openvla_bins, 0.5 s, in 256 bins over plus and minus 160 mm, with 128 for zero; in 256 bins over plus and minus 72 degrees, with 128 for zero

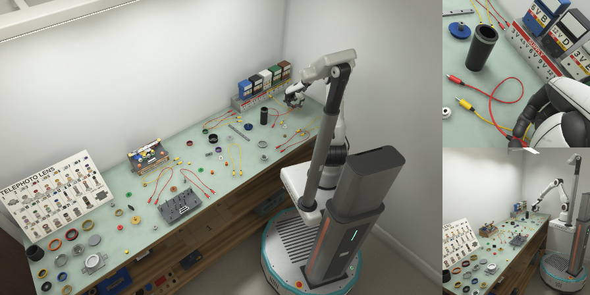R 476 -261 1897, 22 75 63, -78 -25 57, 0, tips 25 53 154, 26 79 156, 9 64 89, -15 61 80, -31 60 72. Base. Camera 2110, -7 -69 -72

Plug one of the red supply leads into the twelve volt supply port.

168 160 148 147 102 114 0 128 128 128 128 128 128 128 128 128 128 128 128 128 128 128 128 128 128
